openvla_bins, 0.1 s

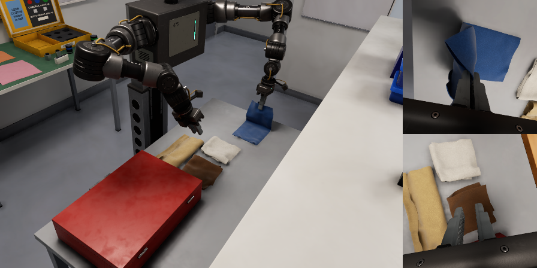R -17 -13 1228, 36 61 71, 79 20 -58, 19. L 304 -138 1571, -17 87 47, -54 32 -78, 3. Base. Camera 941, 7 -80 -60

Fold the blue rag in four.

128 128 128 128 128 128 44 124 131 125 134 131 124 0 128 128 128
